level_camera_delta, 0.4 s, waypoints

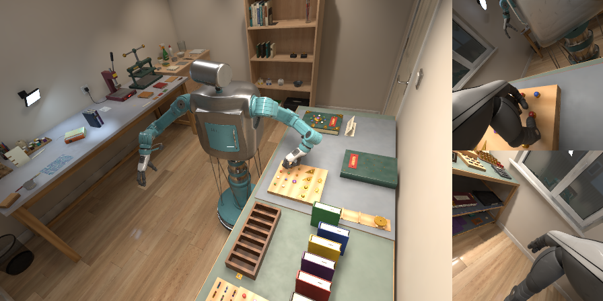R -577 886 921, 0 100 0, -37 0 -93, 96, tips 15 -12 123, 21 106 124, 4 106 125. L 225 978 961, -3 100 -1, 96 3 29, 10, tips 18 -29 106, 18 -65 107, 6 -44 75. Base. Camera 1014, -10 63 77, 99 15 0

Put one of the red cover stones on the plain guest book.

R500500500 L499511501500500500494t500496500i500507500m500500500 B500500500
